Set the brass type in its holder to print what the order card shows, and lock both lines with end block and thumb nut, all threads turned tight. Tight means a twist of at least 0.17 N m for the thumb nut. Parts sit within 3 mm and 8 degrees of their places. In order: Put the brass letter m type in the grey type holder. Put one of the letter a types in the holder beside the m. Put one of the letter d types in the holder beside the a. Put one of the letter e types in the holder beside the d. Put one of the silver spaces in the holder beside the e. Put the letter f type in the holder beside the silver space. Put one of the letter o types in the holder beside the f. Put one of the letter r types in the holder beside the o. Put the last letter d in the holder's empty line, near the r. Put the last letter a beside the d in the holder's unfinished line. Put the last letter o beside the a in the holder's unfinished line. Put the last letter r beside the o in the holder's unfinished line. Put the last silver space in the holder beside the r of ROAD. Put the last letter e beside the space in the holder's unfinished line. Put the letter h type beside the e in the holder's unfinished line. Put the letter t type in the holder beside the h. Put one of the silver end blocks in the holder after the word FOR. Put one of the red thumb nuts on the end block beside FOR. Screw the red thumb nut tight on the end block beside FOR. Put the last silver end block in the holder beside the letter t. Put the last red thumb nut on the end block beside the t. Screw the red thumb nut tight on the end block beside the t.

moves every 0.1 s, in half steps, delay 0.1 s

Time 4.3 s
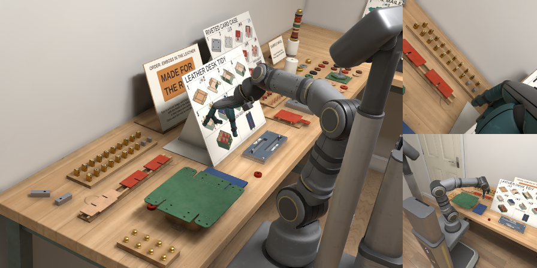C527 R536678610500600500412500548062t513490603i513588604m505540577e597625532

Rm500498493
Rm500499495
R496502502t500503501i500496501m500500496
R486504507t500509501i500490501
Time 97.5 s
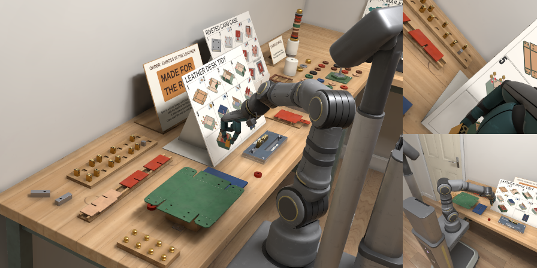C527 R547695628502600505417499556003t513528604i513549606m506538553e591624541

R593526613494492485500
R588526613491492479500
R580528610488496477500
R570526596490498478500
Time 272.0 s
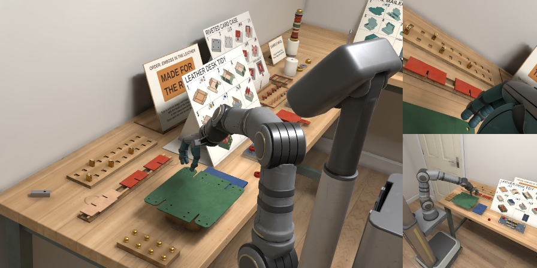C527 R512694581493600497446499584028t513520604i518560605m503560606e554624491

R362504475496510507500
R362504475496510507500
R362504475496512507500
R362504475496512507500
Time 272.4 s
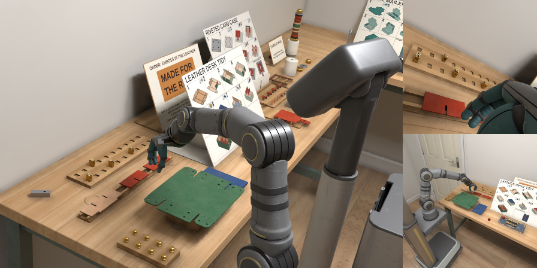C527 R490695577490599495451499587028t513519604i518560606m503560606e548626494

R362504475496512507500
R363504476496510507500
R363504476496510507500
R363504476498510509500
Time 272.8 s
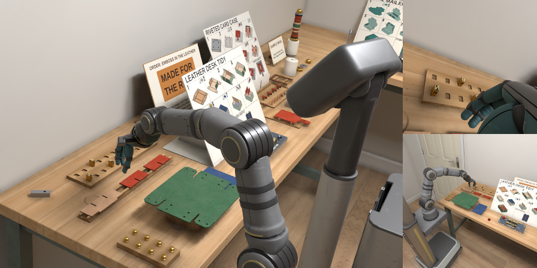C527 R468696573486599494456500590028t513519604i518560606m503560606e538629497

R363506476498510509500
R363506473498510509500
R364506474496512507500
R366508476496512507500
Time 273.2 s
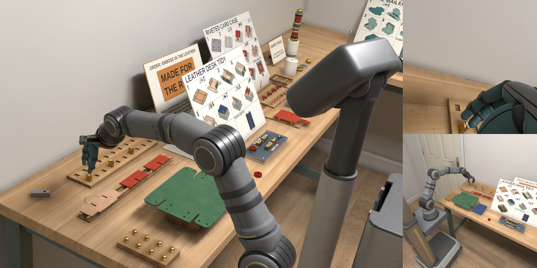C527 R446696569482598493462500592028t513519604i518560606m503560606e525636499

R380524477498510506500
R399542480498508506500
R431560486
R457570489
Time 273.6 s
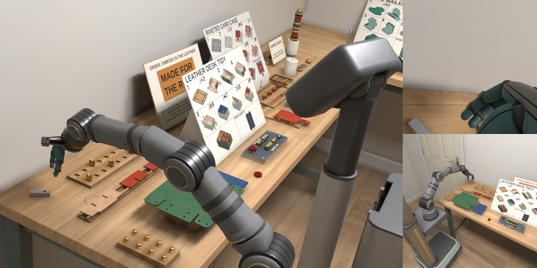C527 R426700566479597492467501594028t513519604i518560606m503560606e511649501

R477564493
R487550497500500503500
R493530499
hold
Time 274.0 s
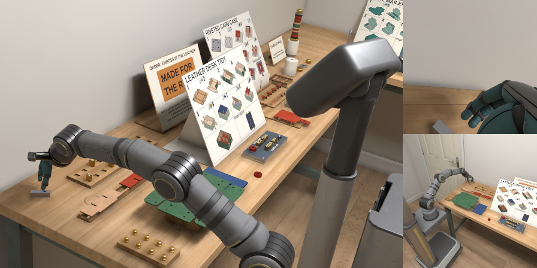C527 R420710564477597492468500595028t513519604i518560606m503560606e507655501

hold
R502500501
hold
hold
hold
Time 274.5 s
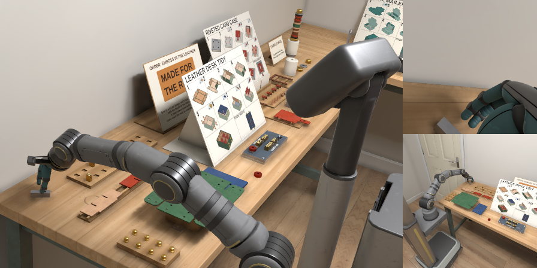C527 R419712564476597492468500595028t513519604i518560606m503560606e506656501

hold
R502498501
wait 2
R502512501500502500500t500505500i500494499m500494499
R499524502500504500500i500494499
R499528502i500495500m500494500
R497522500t500504500i500496500m500495500
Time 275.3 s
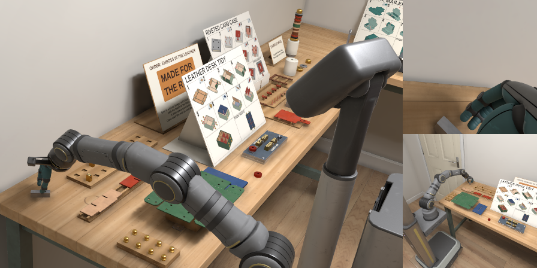C527 R419713564476597492469500595021t513522604i518555605m503556605e506656501

Ri500496500m500495500
Rt500504500i500495500m500495500
Rt500504500i500496500m500495500
Rt500499500i500501500m500495500
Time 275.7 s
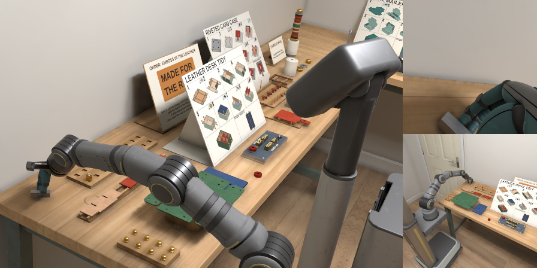C527 R419716564476597492470500595012t513526605i518551605m503550606e505658501

Rt500504499i500498499m500499499
Rt501510497i499494498m500498498
Rt501516495i499491497m500497498
Rm501496498
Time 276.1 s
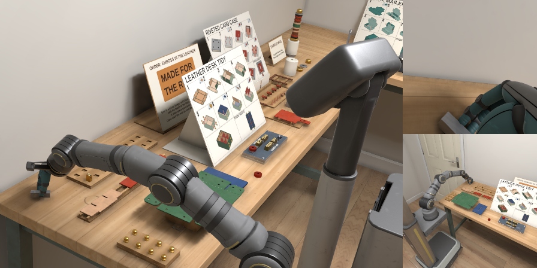C527 R419716564476597492470500595010t513527604i518550605m503549605e505658501

R500488503t501515495i500491497m501495498
R500474503
R500452503
R500430500
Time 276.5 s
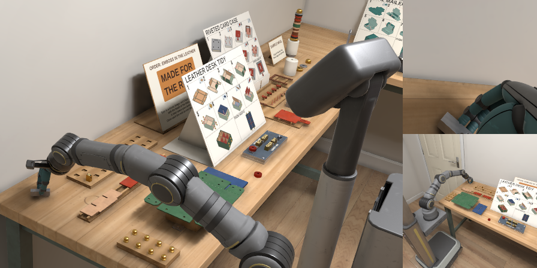C527 R419714564476597492470500595009t513527604i518550605m504549605e505657501

R504406501
R513394503500498500500
R545406517500492500500
R580432529500484500500
